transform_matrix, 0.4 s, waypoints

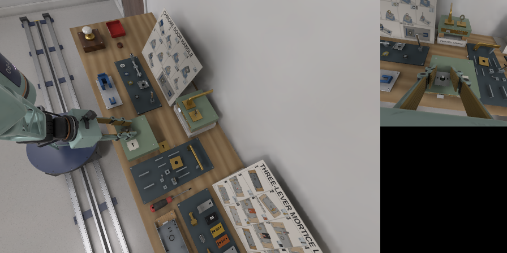R 469 -398 97, 71 -1 -70, -1 -100 0, 47. Base. Camera 471 -761 891, 30 29 -91, 87 -46 14
matrix: 0.703 -0.010 0.711 0.469 -0.009 -1.000 -0.006 -0.398 0.711 -0.002 -0.703 0.097; gripper: 0.047
base: 0.000 0.000 0.000

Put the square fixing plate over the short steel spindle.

matrix: 0.704 -0.011 0.710 0.469 -0.008 -1.000 -0.008 -0.398 0.710 0.000 -0.704 0.090; gripper: 0.037
